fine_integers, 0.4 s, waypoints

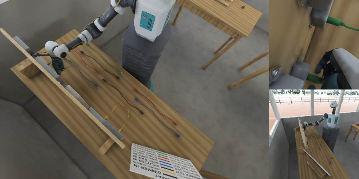R 534 -467 80, 54 52 -66, -20 -68 -71, 15, tips 18 25 107, 17 67 107, 7 43 68, -10 41 60, -22 40 55. Base. Camera 744 179 1009, -38 -8 -92, -45 89 11
53385,-46650,8046,-23018,5261,-5866,1506,1755,2522,10676,1733,6706,10715,674,4349,6849,-1013,4112,6024,-2185,4005,5465,0,0,0

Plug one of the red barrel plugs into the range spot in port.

52498,-47255,9054,-23107,5147,-5840,1262,1690,2756,10583,1712,6632,10729,652,4362,7412,-1013,4012,6525,-2109,4011,5865,1,-3,-3
